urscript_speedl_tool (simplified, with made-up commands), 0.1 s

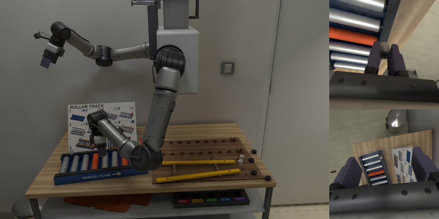R -590 270 1339, -50 87 -2, -3 0 100, 94. L -317 664 1117, 1 100 0, 23 0 -97, 18. Base. Camera 810, -1 37 93, 100 3 0

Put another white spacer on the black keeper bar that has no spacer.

right: speedl(in_tool([0.000, 0.000, 0.000, 0.00, 0.00, 0.00]), a=5)
right: rq_move(0)
left: speedl(in_tool([-0.235, -0.004, 0.000, 0.00, 0.00, 0.00]), a=5)
left: rq_move(212)
set_base([0.000, 0.000, 0.00])
